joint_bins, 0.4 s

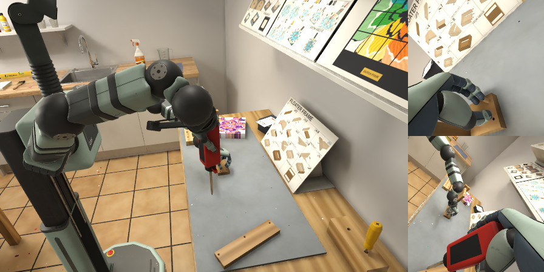R joints 146 37 27 52 58 -88 -129, 505 -352 474, 3 14 -99, 34 93 15, 25, tips -17 18 97, 18 51 103, 7 60 105, -12 61 101. L joints 79 4 81 51 57 37 -29, 636 64 55, 2 -1 -100, -94 -34 -2, 18, tips 13 -23 105, 20 -52 103, 5 -55 105, -8 -34 55. Torso joints 834. Base. Camera 451 -868 816, 9 85 -53, 99 -15 -7

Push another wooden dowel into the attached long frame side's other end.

128 128 128 128 128 128 128 32 128 128 128 128 128 128 128 128 128 128 128 128 129 129 129 130 130 128 129 69 128 128 128 128 126 129 128 128 128 128 128 128 128 128 128 128
